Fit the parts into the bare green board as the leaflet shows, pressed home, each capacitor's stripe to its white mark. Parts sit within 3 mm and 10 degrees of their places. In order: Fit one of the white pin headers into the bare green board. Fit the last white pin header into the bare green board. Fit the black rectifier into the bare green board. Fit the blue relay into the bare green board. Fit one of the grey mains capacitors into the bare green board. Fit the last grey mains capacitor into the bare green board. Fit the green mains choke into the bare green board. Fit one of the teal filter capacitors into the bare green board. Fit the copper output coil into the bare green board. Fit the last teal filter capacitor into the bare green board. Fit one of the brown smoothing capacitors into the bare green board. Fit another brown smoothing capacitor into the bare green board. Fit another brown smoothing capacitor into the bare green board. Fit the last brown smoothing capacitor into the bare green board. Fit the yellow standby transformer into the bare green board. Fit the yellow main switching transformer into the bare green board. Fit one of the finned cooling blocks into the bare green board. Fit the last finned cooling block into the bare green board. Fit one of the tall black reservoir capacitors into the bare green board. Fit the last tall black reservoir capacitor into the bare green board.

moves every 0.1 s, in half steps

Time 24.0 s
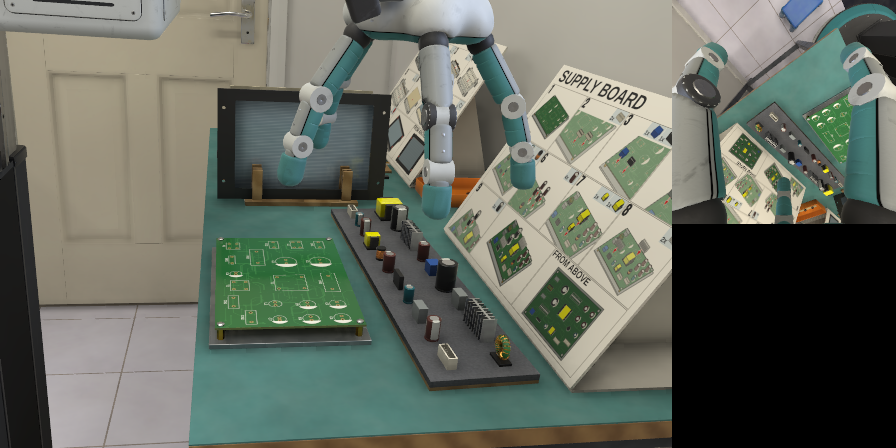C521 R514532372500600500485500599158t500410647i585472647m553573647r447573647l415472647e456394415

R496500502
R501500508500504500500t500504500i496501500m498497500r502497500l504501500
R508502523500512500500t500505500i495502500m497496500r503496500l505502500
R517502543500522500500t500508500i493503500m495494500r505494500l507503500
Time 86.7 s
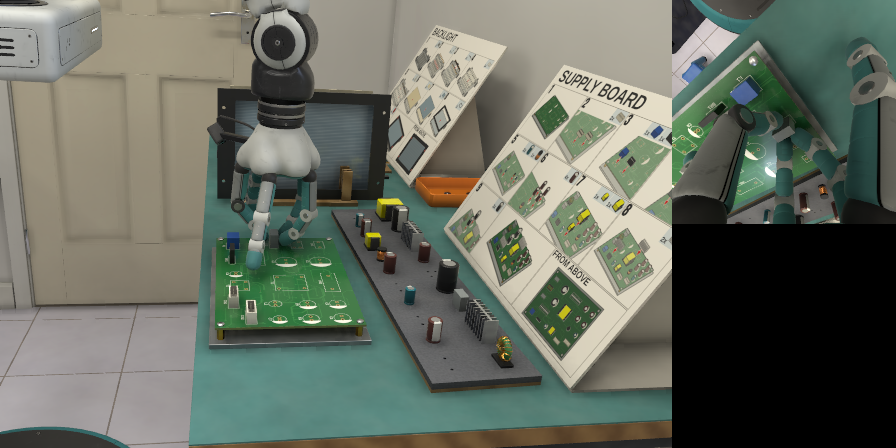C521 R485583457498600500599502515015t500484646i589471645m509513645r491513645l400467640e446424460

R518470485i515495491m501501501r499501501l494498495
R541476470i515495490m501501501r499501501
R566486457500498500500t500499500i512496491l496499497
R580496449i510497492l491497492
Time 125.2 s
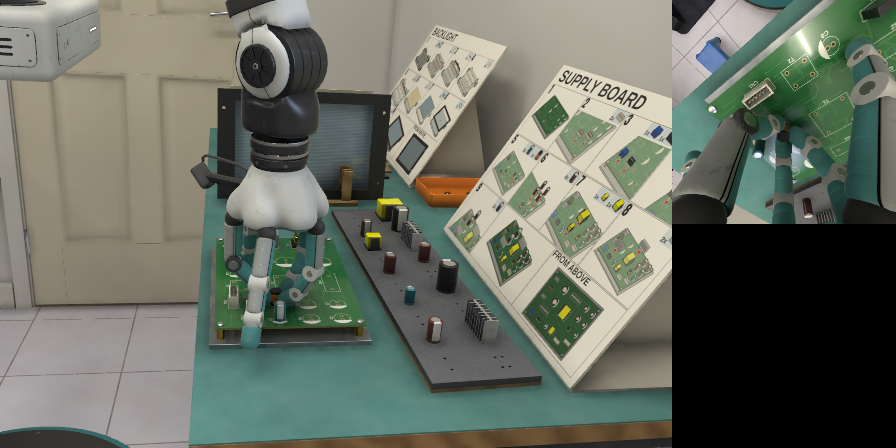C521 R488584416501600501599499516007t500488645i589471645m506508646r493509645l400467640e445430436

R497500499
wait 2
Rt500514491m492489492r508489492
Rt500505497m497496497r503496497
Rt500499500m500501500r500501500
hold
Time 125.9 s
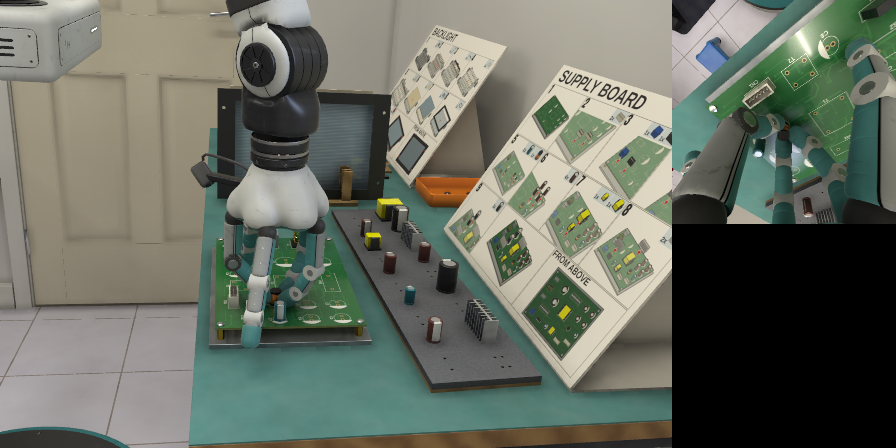C521 R489584415501600501599499516010t500487646i589471645m508510646r492510646l400467640e444430436

Rt500499500m500501500r499501500
hold
Rt500499500m501501500r499501500
Rt500499499m501501499
R498498501
R498482501t500499500m501501500r499501500
R503466503500506500500
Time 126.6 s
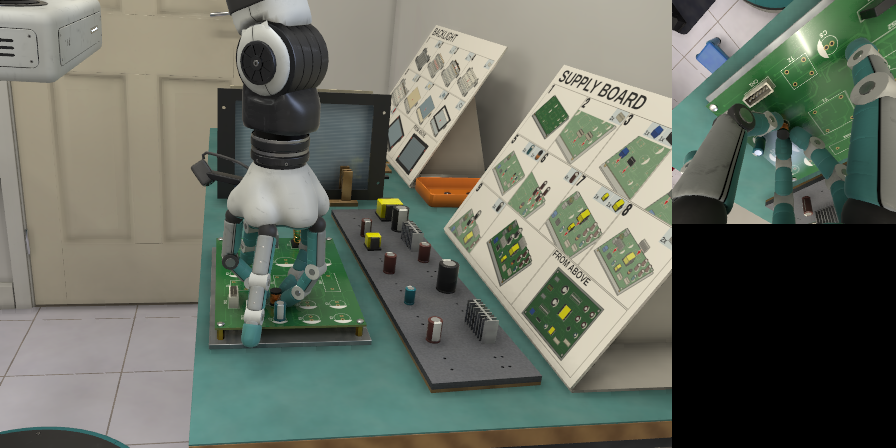C521 R489582415501600501599499516014t500485645i589471645m509511646r491512646l400467640e444429437

R519468507500536500500
R536480512500566500500i509497495m501502500l495499496
R543490513500584500500t500499500i513495492r499501500l493498495
R541498514500588500500t500499501i515495490l490497492
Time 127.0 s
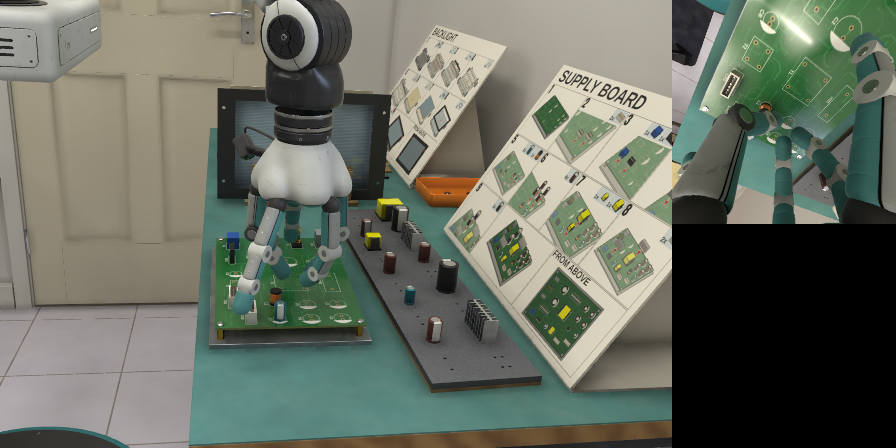C521 R496577418501600500597499475016t500484646i596469642m509513646r490512646l397467638e444427440

R536500512500590500500i513496491m501501501r499502501l492497493
R534500511500590500500t500499501i509497493l494498494
R534500511500588500500i507498495
R534502511500588500500i505498496l497499497
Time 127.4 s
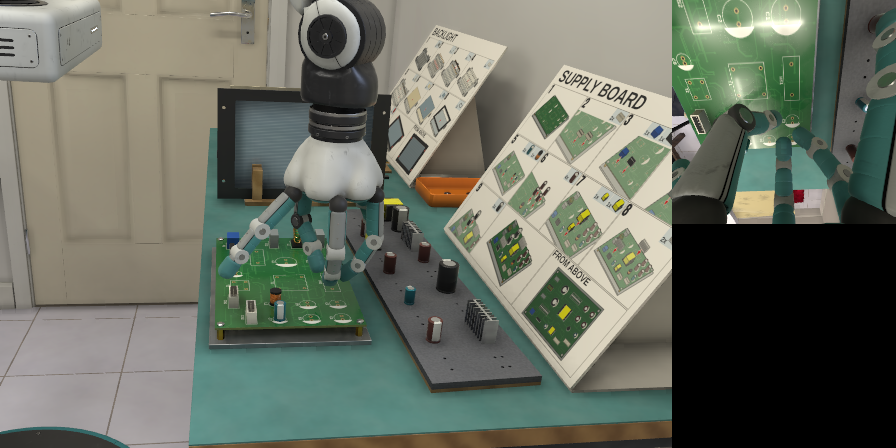C521 R504577420501600499561499421019t500483647i609465632m510514647r489514647l389464631e447429442

R533502509500590500500i504499497
R531500510500590500500
R531500510500590500500
R531502510502588499500
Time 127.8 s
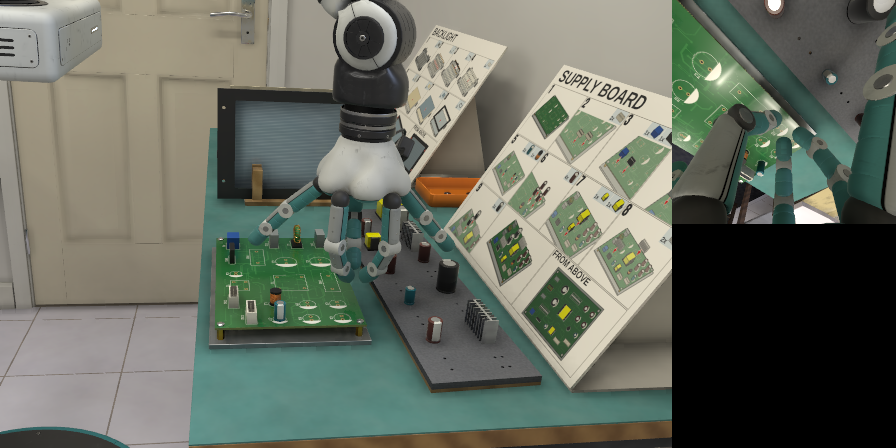C521 R511577422500600499499499400019t500483647i613464629m510514647r489514647l387463629e451432444

R531502510501588497500
R532500512499590498500
R534500513500590500500
R538500511500588500500
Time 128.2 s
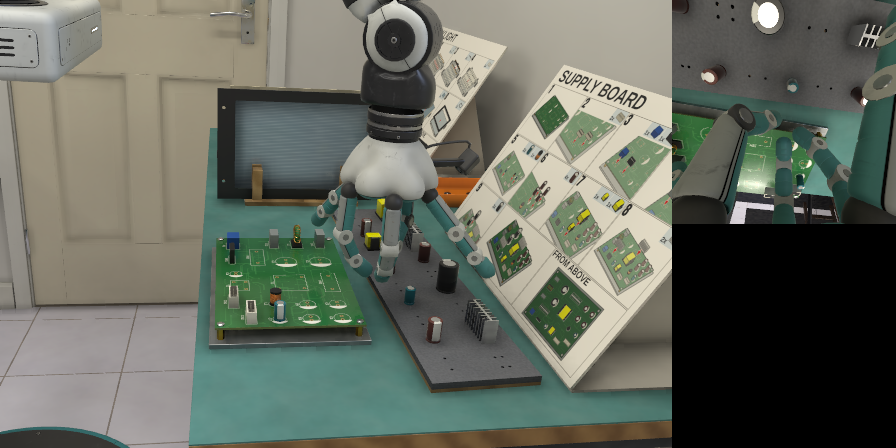C521 R519577425500600499438499421019t500483647i613464629m510514647r489514647l387463629e454435446

R539500513500588500500
R539502513500586500500
R534510511501568497500
R526516508501546497500
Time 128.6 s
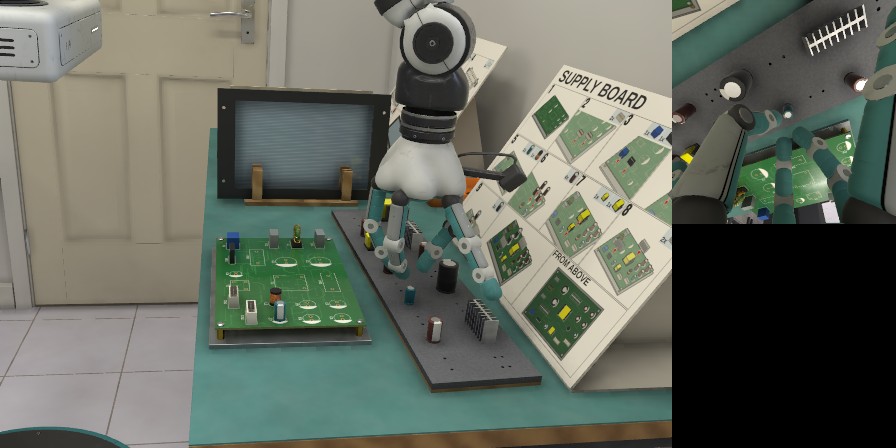C521 R526578427499600500406499465019t500483647i613464629m510514647r489514647l387463629e458440447

R513512505500524500500
hold
hold
hold
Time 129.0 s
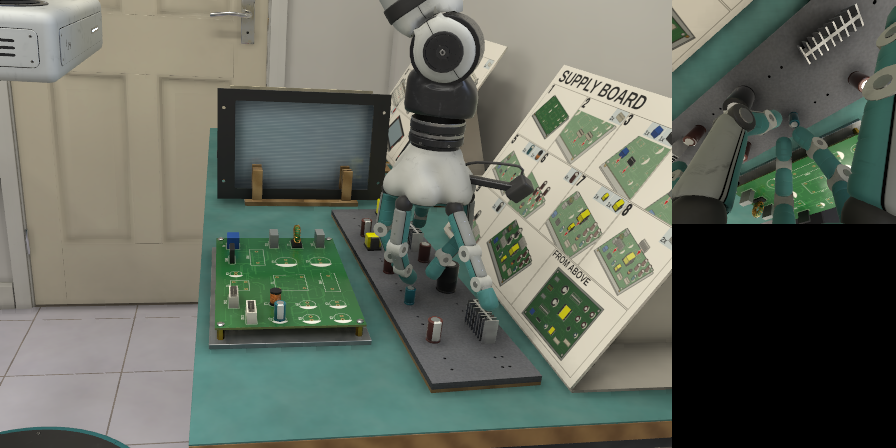C521 R529580428499600500402499480019t500483647i613464629m510514647r489514647l387463629e459442447

hold
R490508492
R484518483
R486524484
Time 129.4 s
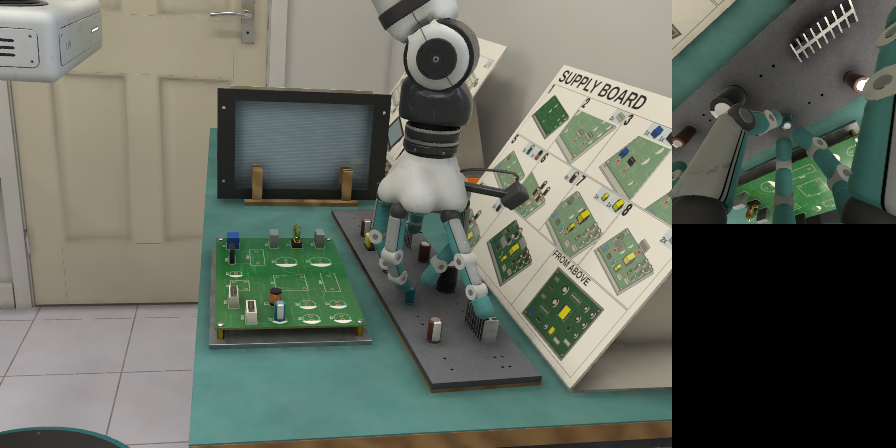C521 R528582426499600500402499480019t500483647i613464629m510514647r489514647l387463629e459442446

R492526493
R497520499
R498512501t500502500m498498500r501498500
Rt500506500m497496500r503496500
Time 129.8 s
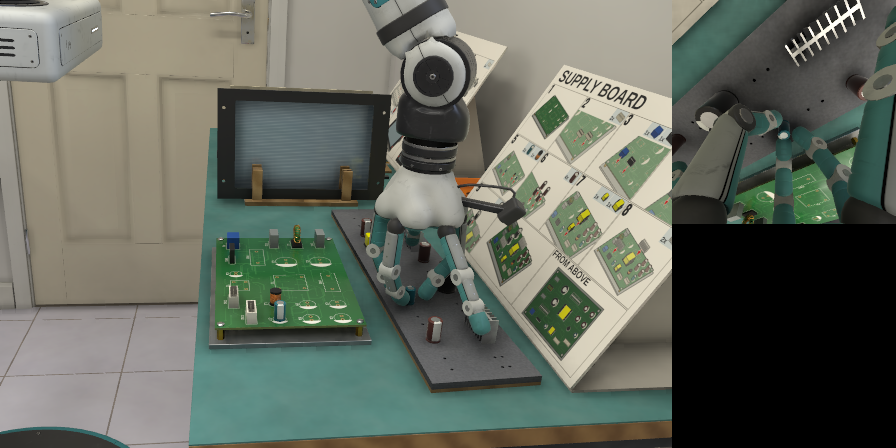C521 R527586426499600500402499480017t500484647i613464629m510513647r490514647l387463629e460445445

Rm496496500
Rt500506500m496495500r504495500
Rm496495500r504495500
Rt500505497m497496497r503496497l501500501
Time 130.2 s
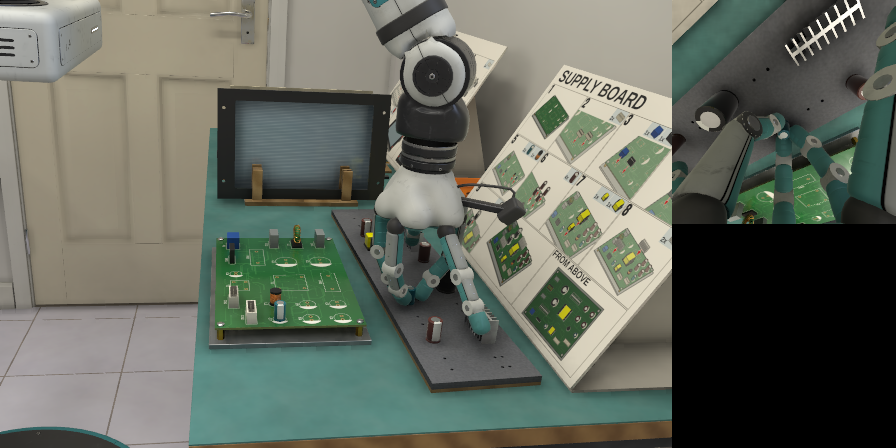C521 R527585425499600500402499480009t500488648i613464629m508510648r492511648l387463629e460445445

Rt500513491i497501503m493490492r507491492l504501504
Rt500521485i494502505m489485487r511486487l506502505
R497498499t500521485i492502506m488485487r512485487l506502505
R496484500t500520486i494502505l506502505
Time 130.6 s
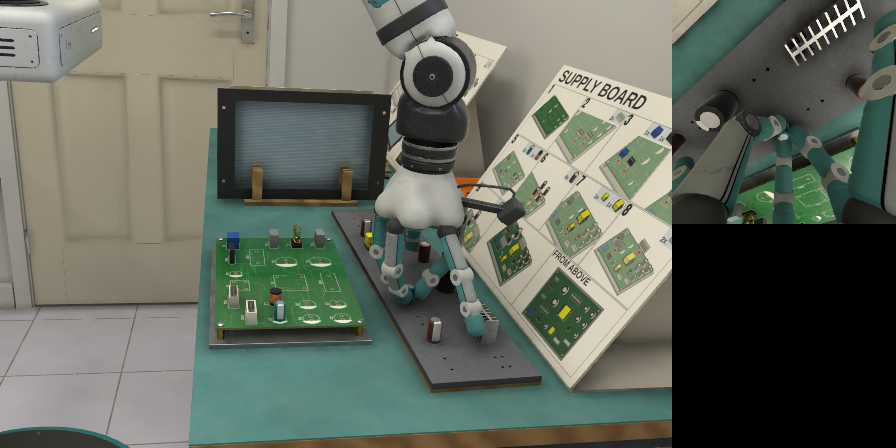C521 R527585425499600500402499480006t500490646i606466635m507509646r493510646l393465634e460445445

R492470501499496498500t500517489i494502505m490487490r510487490l506502505
R476460504499476498500t500513492i494502504m492490492r508489492l506502505
R457460506500454500500i494502504l506502504
R448470506501434502500t500514491i494502504m491489491l506502504
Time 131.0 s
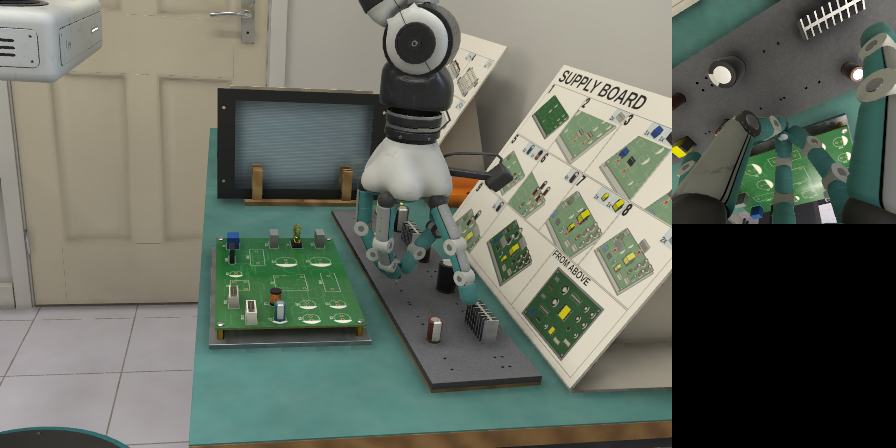C521 R521577426500600499410500457007t500490646i600468640m507509646r492510646l400467639e455437446

R448484506501422502500t500517489i493502504m490487490r510487490l506502504
R449494508500416500500t500518488m489486489r511485489l506502504
R450496507500414500500t500519487m488485488r511485488
R452498506500414500500i496501502l502501501
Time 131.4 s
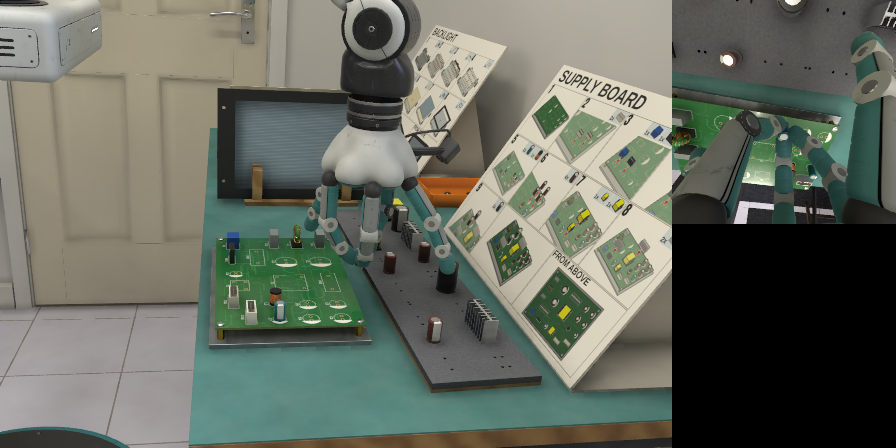C521 R511575428500600499451499413007t500490646i593470643m507509646r493510646l406469643e450431447

R454500505500416500500i496501502m488486488
R455500507500416500500
R455500507500416500500i497501501l501500500
R456502504500414500500
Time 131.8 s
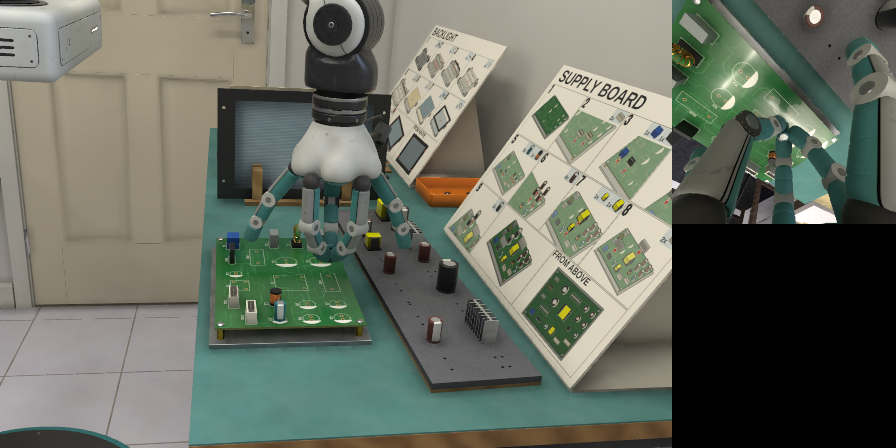C521 R502575429501600499512499401007t500490646i589471645m507509646r492510646l407470644e446427448

R456502504500414500500l502501501
R456500504500416500500l503501501
R455500507500416500500
R455500507500414500500
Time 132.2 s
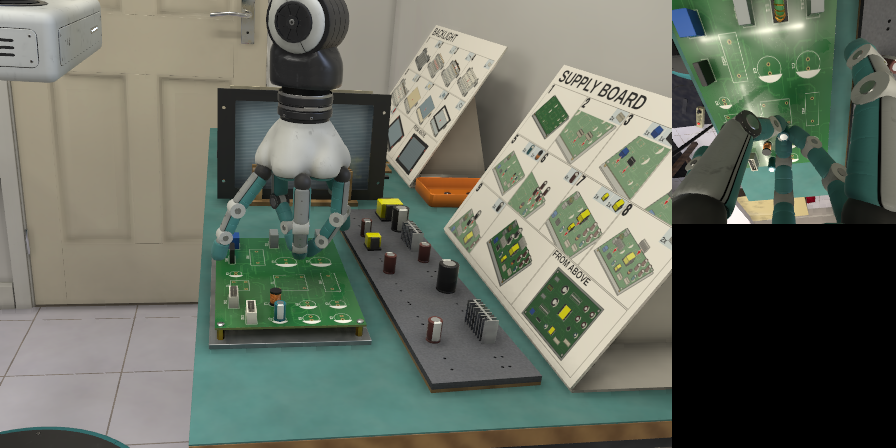C521 R493575431501600500568499427007t500490646i589471645m507509646r492510646l410471645e442423448

R452502506500414500500
R451502504500414500500
R448502506500414500500
R446508507500416500500
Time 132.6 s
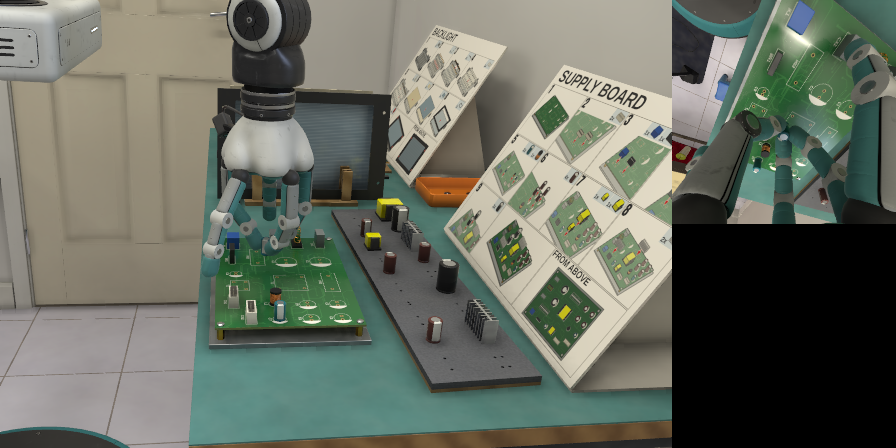C521 R483575432501600500598499481007t500490646i589471645m507509646r492510646l410471645e439420447

R446514507500422500500
R459522505500446500500
R473526503500472500500
R486520502
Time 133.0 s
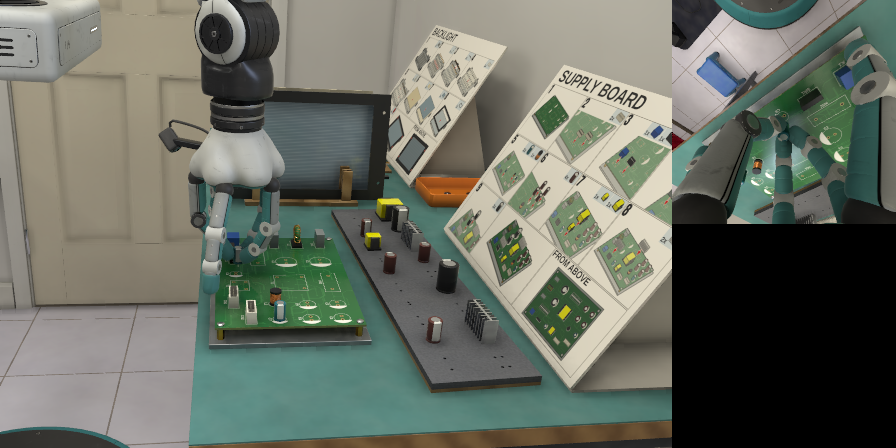C521 R475580433501600501599499515007t500490646i589471645m507509646r492510646l410471645e439421446

R496508500500496500500
hold
R497500499
hold
hold
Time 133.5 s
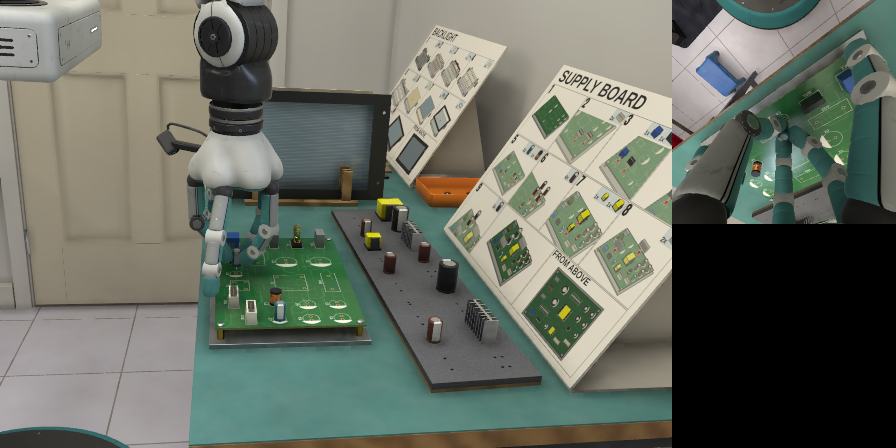C521 R475580433501600501599499516007t500490646i589471645m507509646r492510646l410471645e439421446

R497504499502502499500
R496508500
R496510500
R497512499
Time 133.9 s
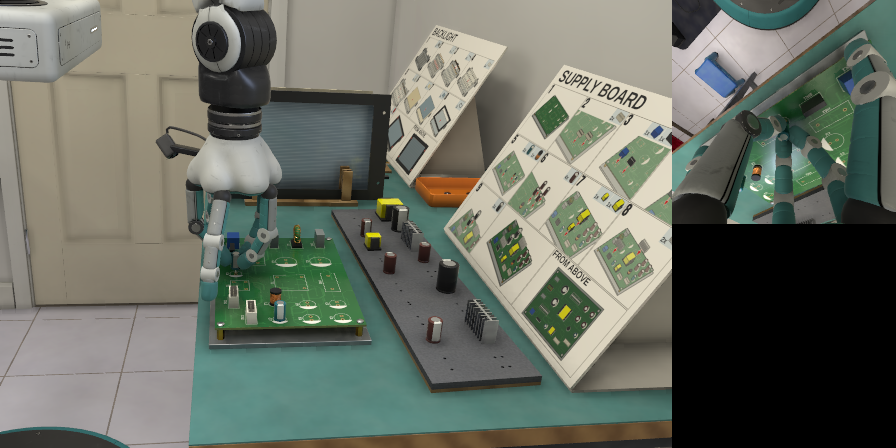C521 R475581433501600501599499515007t500490646i589471645m507509646r492510646l410471645e440422445

R497512499
R497512499
hold
Rm488487489r513485488l501500500
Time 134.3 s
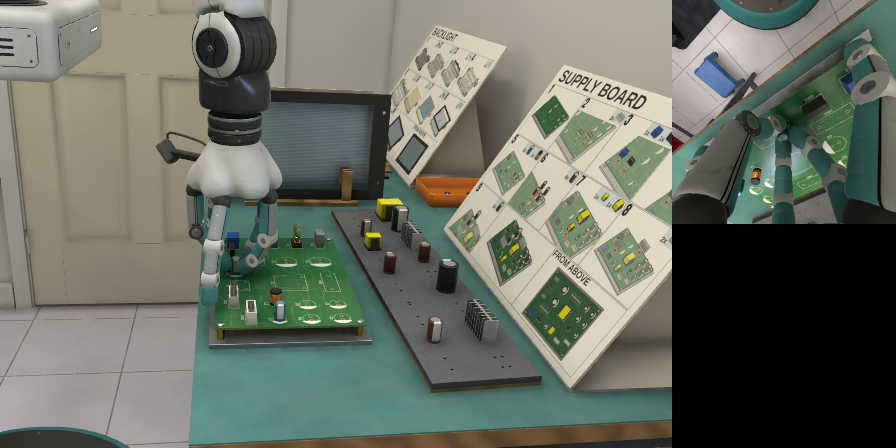C521 R475583433501600501599498515006t500490646i589471645m506509646r492510646l411471645e441423445

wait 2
R498512501
R498518501
R497520499
R497520499m489485489r511485489
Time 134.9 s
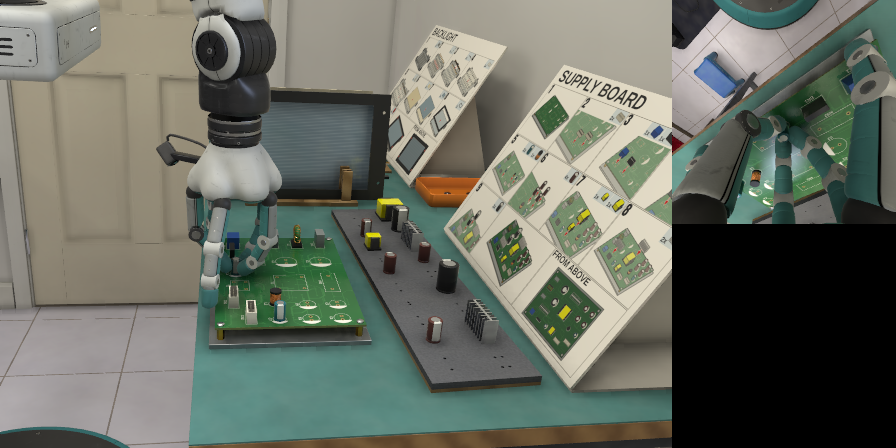C521 R475584433502600501599498515006t500490646i589471645m506509646r492509646l411471645e442424444

R497514499
R497508499
R497504499
R497500499
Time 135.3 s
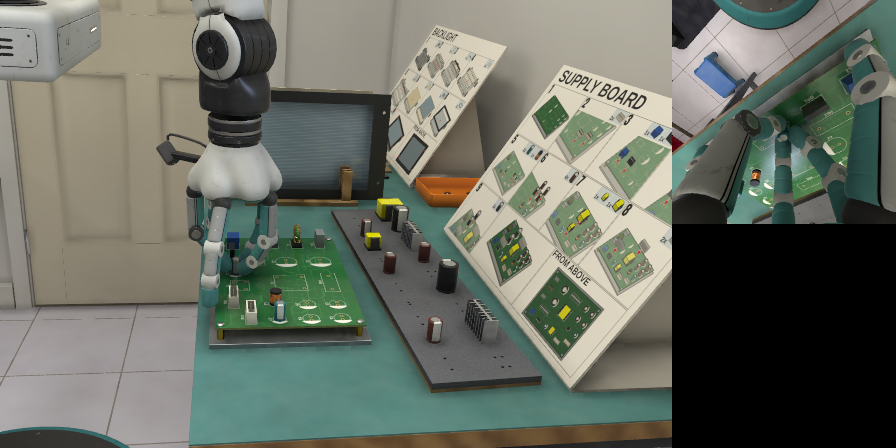C521 R475583433501600501599498515006t500490646i589471645m507509646r492509646l411471645e441424445

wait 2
Rt500515491m492489492r509489492
Rt500505497m497496497r503496497
Rt500499500m500501500r499500500
Rr500501500
Rm500501500r500501500
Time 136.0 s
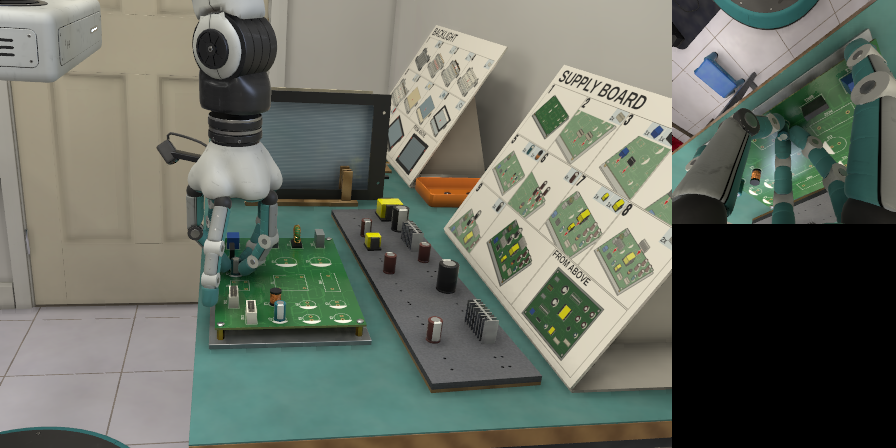C521 R475583433501600501599499515011t500487646i589471645m508511647r491511647l411471645e441423445

Rt500500499m500501500r500501500
Rt500498500i503499499m502503500r498502500l497499499
Rt500497499m502503499
hold
Rt500499500i508498496m501501500r500501500l492497496
R498498501t500497501i513496492m501502501r500502500l486495491
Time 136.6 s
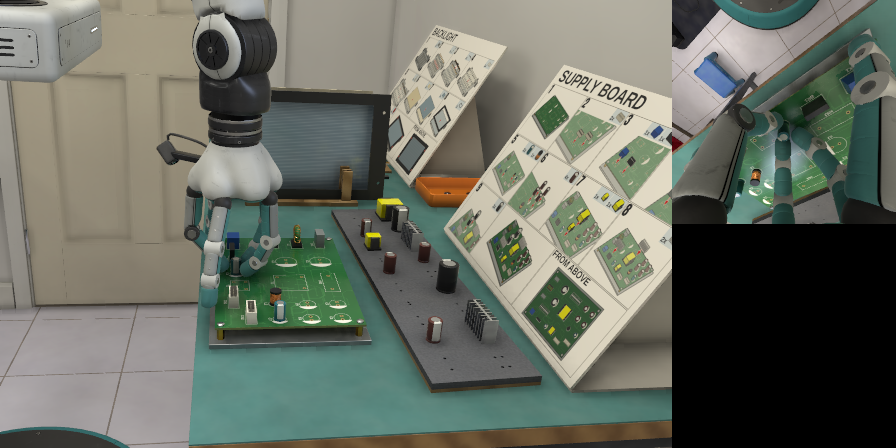C521 R475583433501600501599499515016t500485645i592470644m509513646r489513647l408470644e441423445

R499482503t500496501i513496492m502502501r499503500l485495490
R506468508500498500500i511496492l487496491
R526468528500490500500i509497492l491498493
R548478548500482500500i506498494l494499495
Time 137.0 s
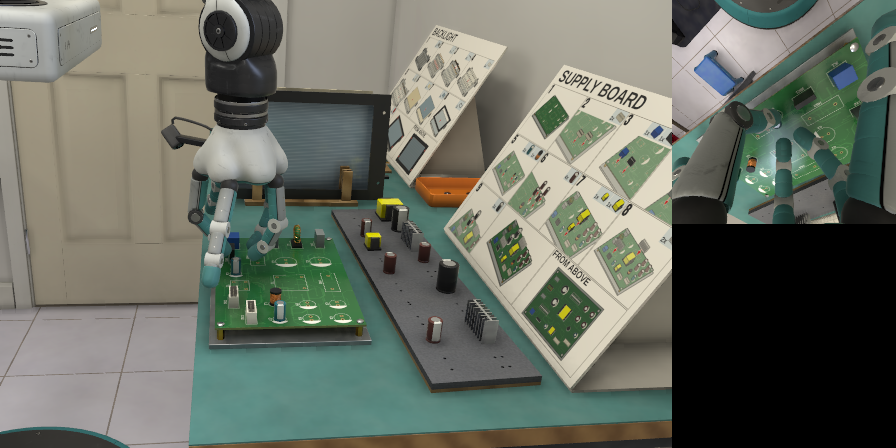C521 R477578436501600501598499518022t500481646i607465634m511515647r489515646l391464632e439420448

R566488564500474500500i505498495m500501500l497499497
R573496575500470500500
R577500577500466500500
R577502577500464500500i501500499
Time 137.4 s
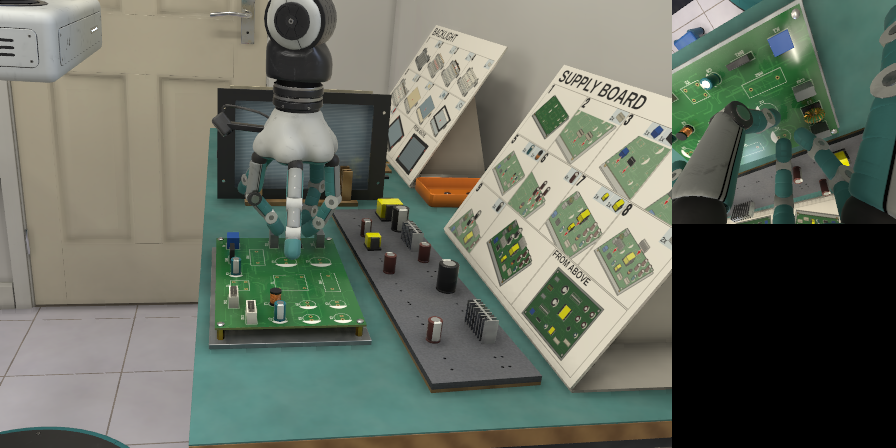C521 R493576451500600500592499539023t500481646i612463630m511516647r488515647l388463629e444422458

R576502576500464500500
R575500574500464500500
R568500568500470500500
R558504560502478499500
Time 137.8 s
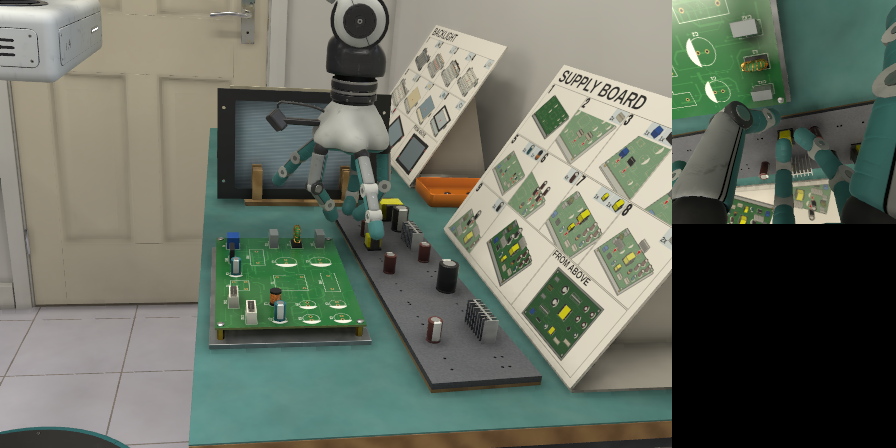C521 R509576467499600500580501561023t500481646i612464629m511516647r488515647l388463629e450427467

R543508542502486499500
R527512525502492499500
R511510510
R501504502499498498500
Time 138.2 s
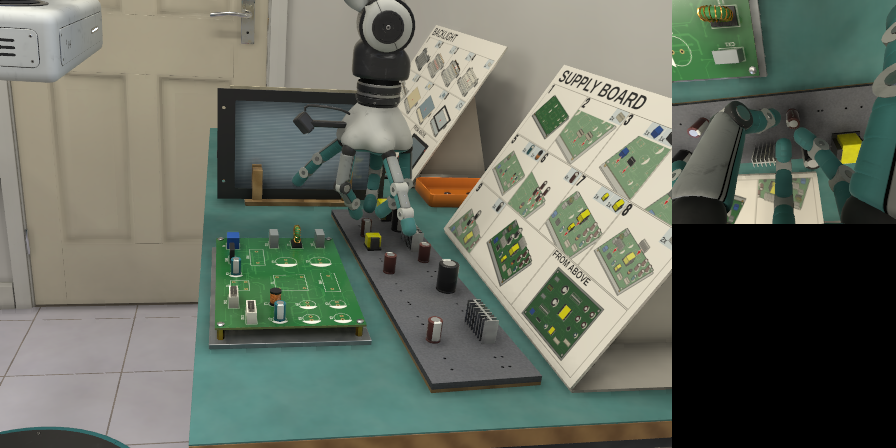C521 R516578474499600500575500566023t500481646i612464629m511516647r488515647l388463629e454431471

hold
hold
hold
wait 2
R496502495
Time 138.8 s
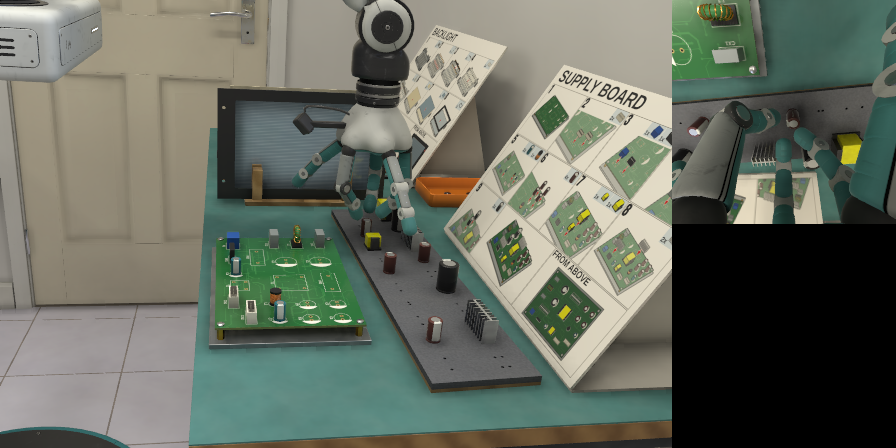C521 R516578474500600500575500567023t500481646i612464629m511516647r488515647l388463629e454431471

hold
hold
R499500498
hold
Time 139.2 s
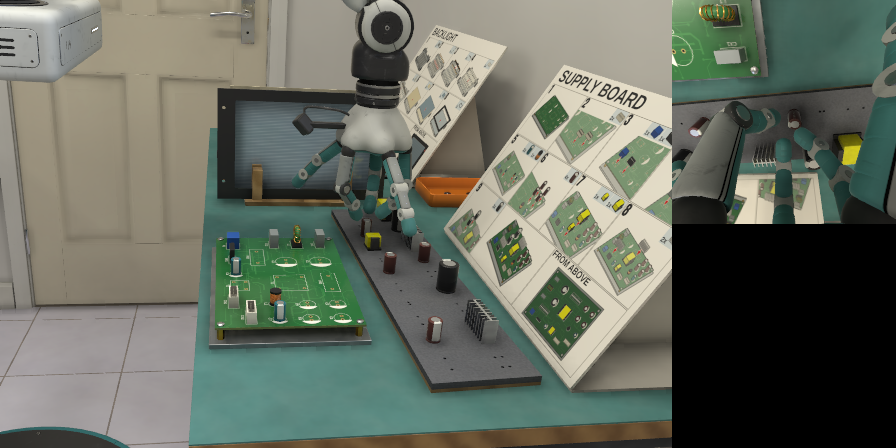C521 R516578473500600500575500567023t500481646i612464629m511516647r488515647l388463629e454431471

R498504505
R498512516
R500520520
R500526511
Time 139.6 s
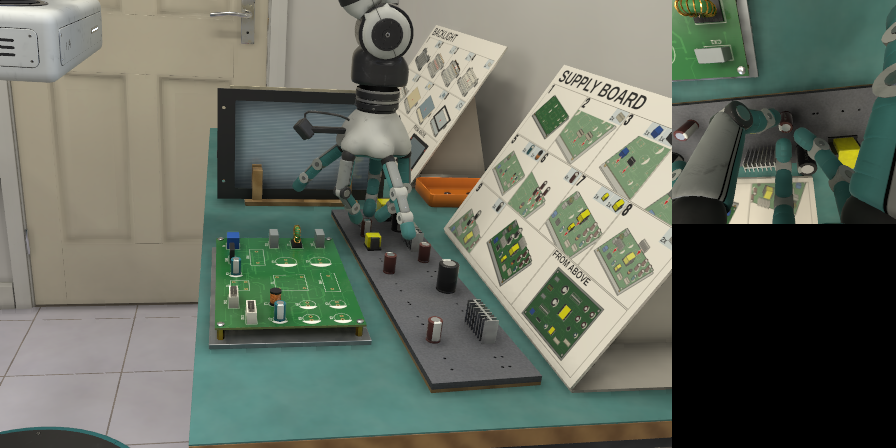C521 R516581476500600500575500567023t500481646i612464629m511516647r488515647l388463629e455433472

R499524503
R497518499
R497510499502500499500
hold
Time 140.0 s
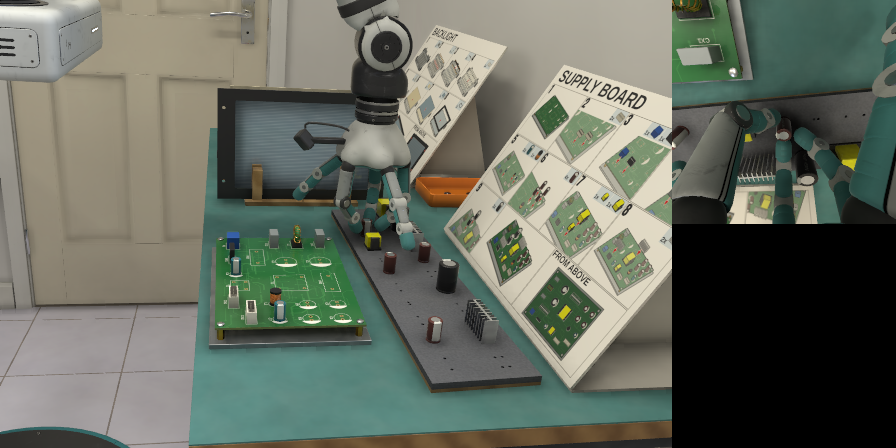C521 R517585477500600500575500567023t500481646i612464629m511516647r488515647l388463629e457435472

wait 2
Rt500503500m498497500r502497500
Rt500505500m497496500r503496500
Rm497496500r503496500
Rt500505500m497495500r503496500
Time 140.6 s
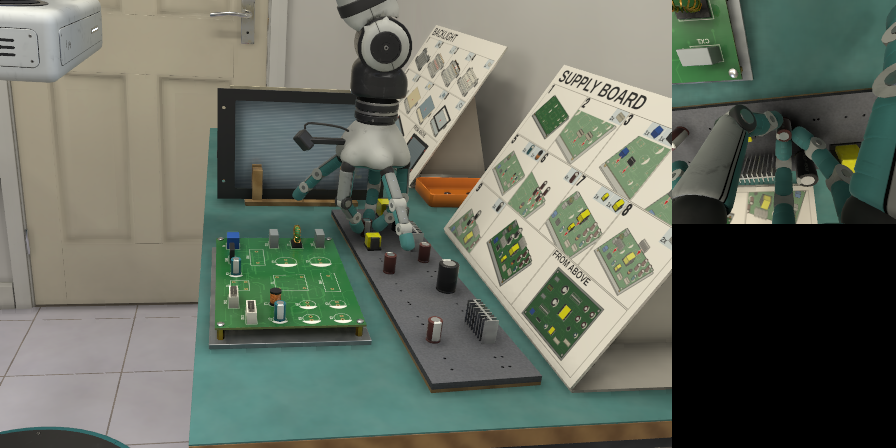C521 R516585477500600500575500567015t500485647i612464629m509513647r490513647l388463629e457435472

Rt500505500m497495500r503496500
Rt500504498m498497498r503497498
Rt500511493i498500502m493491493r507491493l504501504
Rt500518487i496501504m489486488r511486488l506502505
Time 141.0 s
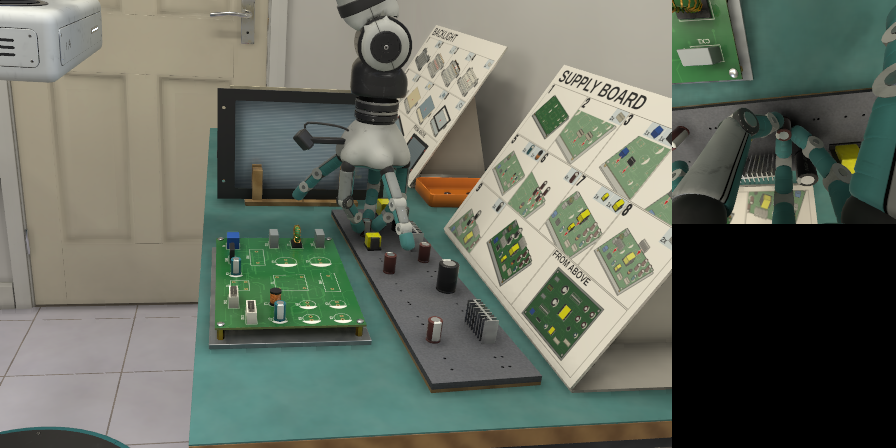C521 R516585477500600500575500567012t500486647i612464629m508511647r492511647l388463630e457435472

R498492496t500520486i494502505m488485487r511485488l506502505
R498474496i494502505l506502505
R495460480i494502505l506502505
R490454454i494502505m489486489l506502505
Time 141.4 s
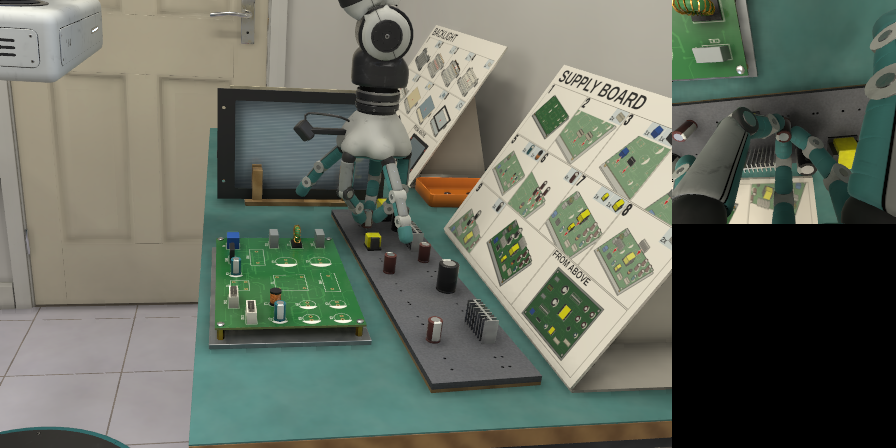C521 R516580475500600500574500567010t500487646i606465635m508510646r492510646l395466636e455432471

R488462424500502500500i494502504l506502504
R484478402i494502504l505502504
R483492389500502500500i494502504l504502503
R481500386502504499500i493502504l504501502
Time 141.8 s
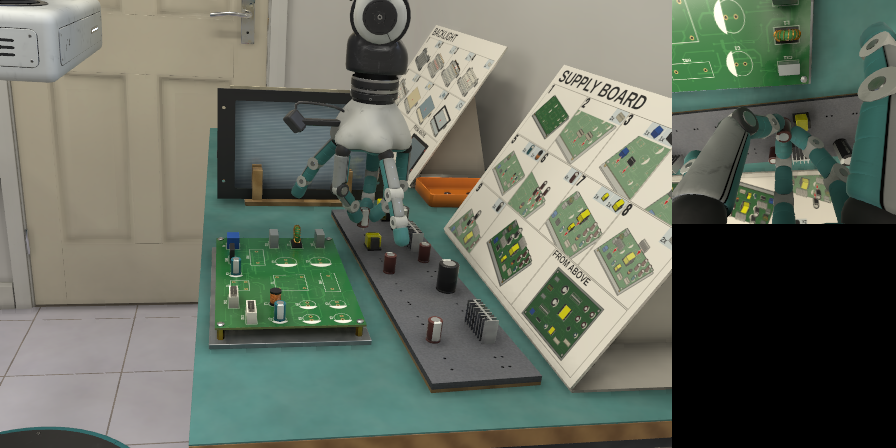C521 R514574459500600500575500566010t500487646i600468639m508510646r492510646l401468640e451428461

R481502386i493502504l501500500
R481502386500502500500t500518488i493502504
R482500387500502500500i495502503l503501501
R482500387500504500500
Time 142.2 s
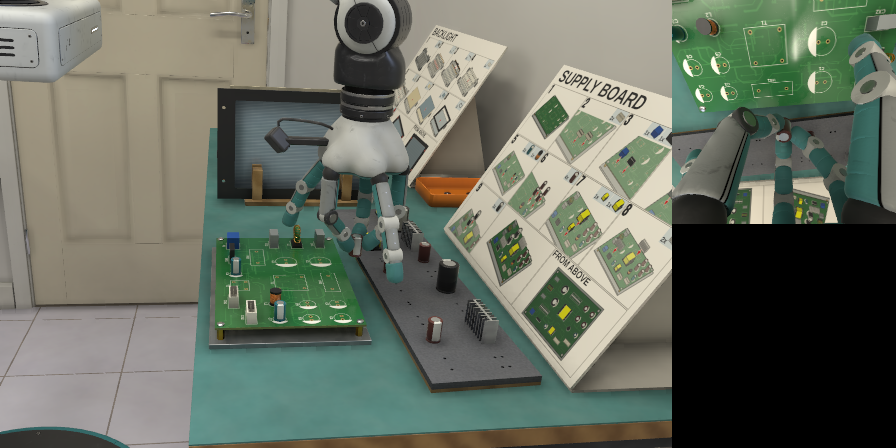C521 R510574432500600502577498564010t500487646i591470644m508510646r492510646l404469642e449429448

R483504394l505502503
R482510407l505502502
R486516430
R492524458
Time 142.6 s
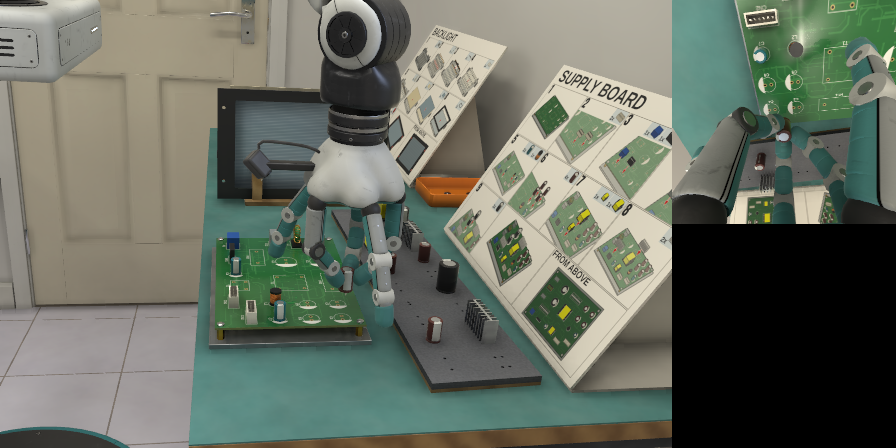C521 R507576412500600502577498563010t500487646i590471645m508510646r492510646l410471645e448432438

R495524480
R498514495
hold
hold
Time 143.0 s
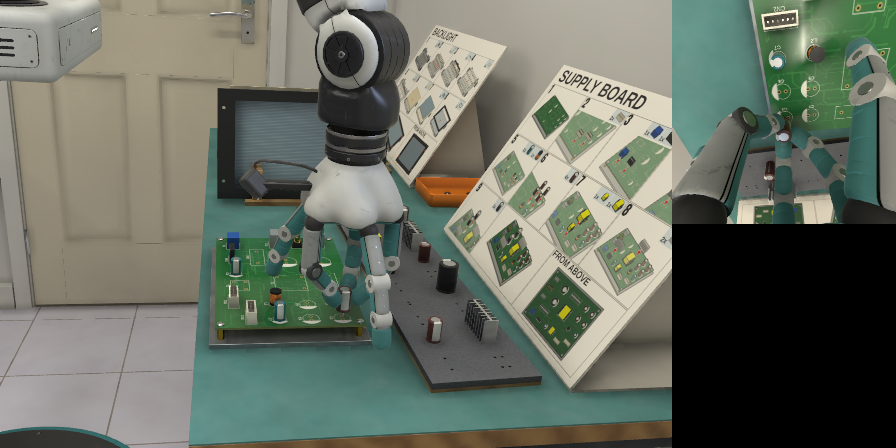C521 R507579409500600502577499563010t500487646i590471645m508510646r492510646l411471645e449434436

R498498501500502500500
R498500501
R498502501
R497506503498500501500
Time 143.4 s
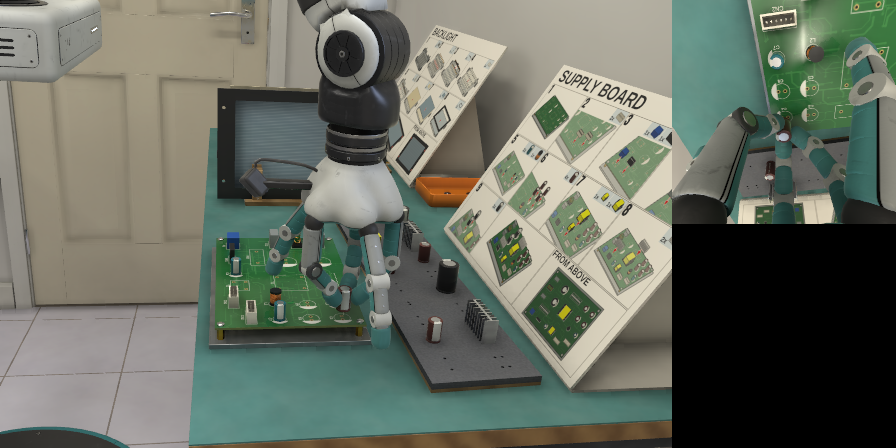C521 R507579409500600502578499562010t500487646i590471645m508510646r492510646l411471645e449435436

R497508503
R497510503
R498510501
R498512501
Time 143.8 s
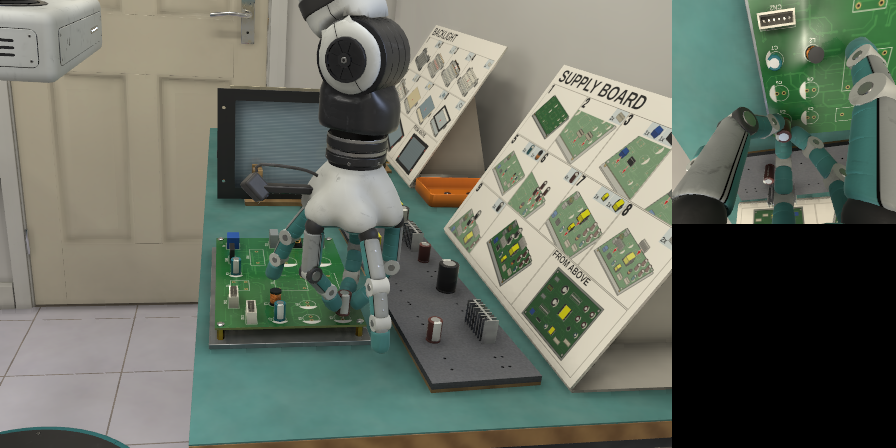C521 R507581410500600501578500563010t500487646i590471645m508510646r492510646l411471645e450435436

R498512501m488487489r512486488
hold
hold
R496506500
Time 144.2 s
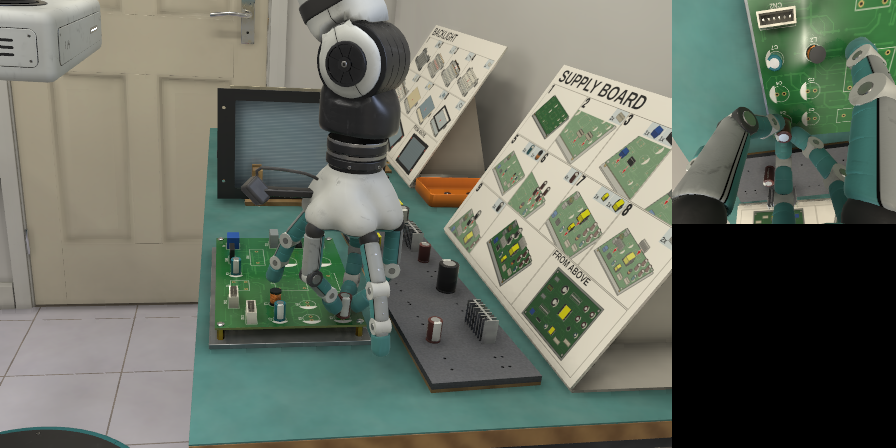C521 R507582410500600501578500562010t500488645i590471645m508511646r492511646l411471645e450436436

hold
R496510502
R496516502
R496520502
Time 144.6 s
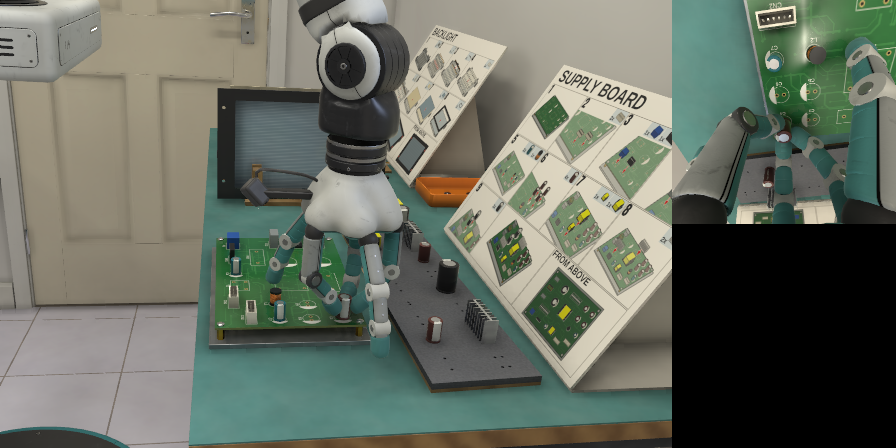C521 R507582410500600501578500563010t500487645i590471645m508510646r492510646l411471645e451437436

R498520501
R498516501m489485489r511486490
R497510499
R496506500
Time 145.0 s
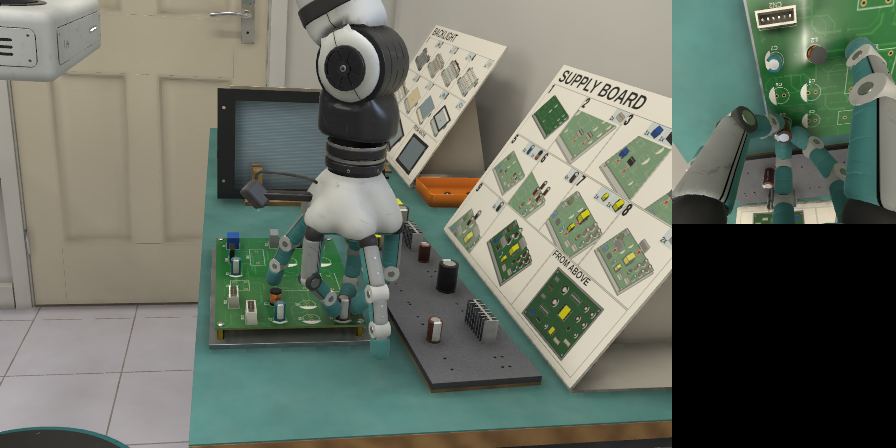C521 R507583410500600501578500563010t500487645i590471645m508510646r492510645l411471645e451437436

R496500500
R498498501
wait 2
Rt500510494m494492495r506493495
Rt500500499m499500500r500499500
Rt500499500m500501500r500501500
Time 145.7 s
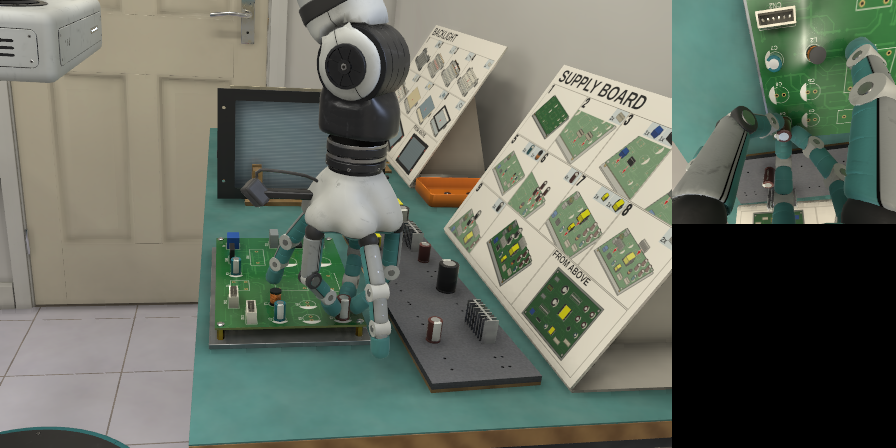C521 R507582410500600501578500562012t500485646i590471645m509511647r491511646l411471645e450436436

Rm500501500r500501500
Rt500500499m500501499r500501499
Rt500500499i502500499m501501499r499501499l498499499
Rt500499499m501502499r499502499
R496500500t500499500r499502500
R497490499t500498500m501502500
R498474501i505498497r499502501l495498497
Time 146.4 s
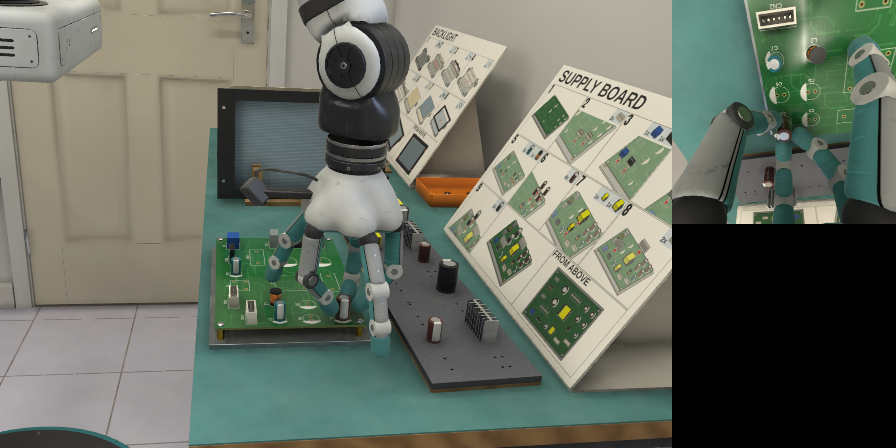C521 R507581409500600501578500563017t500483645i591471644m510513645r490513645l409470644e450436436

R515468495500484500500t500499501i513495492m501502501l487496492
R545476488500456500500t500499501i515495491l485495491
R567488483500434500500i514495490
R571496481500422500500i510497492l490497492
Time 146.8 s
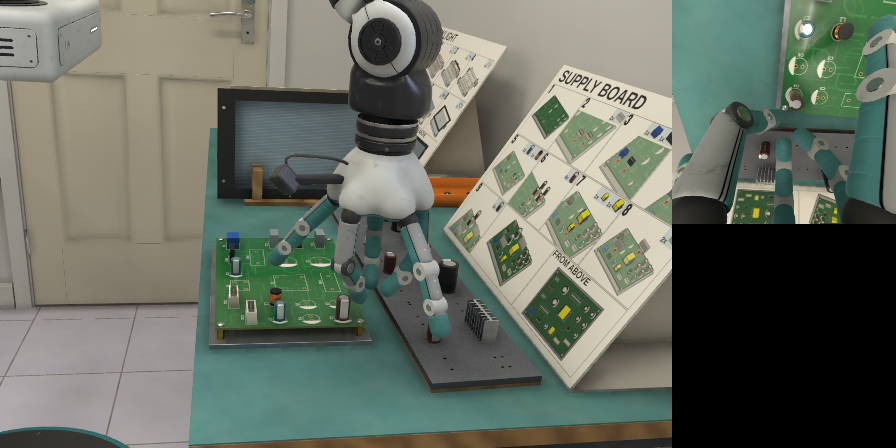C521 R516576407499600501558500582021t500482646i606466636m511515646r489514646l395466636e451437437

R568500480499418498500t500499500r499501500l493498494
R568502480499420498500i504499496l494498495
R559506484499436498500i502499498l497499498
R540514491499460498500l498499499
